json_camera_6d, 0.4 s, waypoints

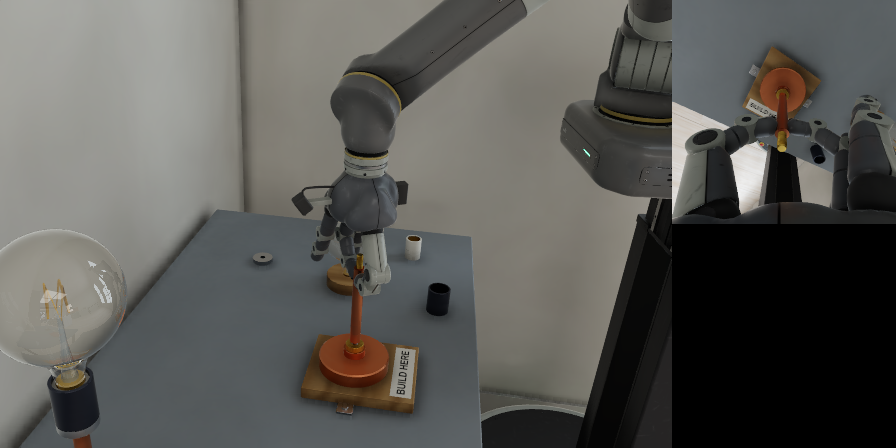R 32 84 934, -4 90 44, -33 -43 84, 10, tips 0 -20 157, 30 102 174, 0 14 158, -30 99 175. Base. Camera 656, 4 -90 -44
{"arm": {"position": [0.032, 0.084, 0.934], "rotation": [-0.943, 0.108, -0.314, -0.329, -0.430, 0.841], "gripper": 0.010, "thumb": [0.000, -0.020, 0.157], "index": [0.030, 0.102, 0.174], "middle": [0.000, 0.014, 0.158], "ring": [-0.030, 0.099, 0.175]}, "base": [0.000, 0.000, 0.000]}

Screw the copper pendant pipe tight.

{"arm": {"position": [0.034, 0.086, 0.933], "rotation": [-0.871, -0.244, 0.426, 0.490, -0.368, 0.790], "gripper": 0.000, "thumb": [0.000, -0.006, 0.149], "index": [0.030, 0.108, 0.170], "middle": [0.000, -0.008, 0.145], "ring": [-0.030, 0.099, 0.175]}, "base": [0.000, 0.000, 0.000]}
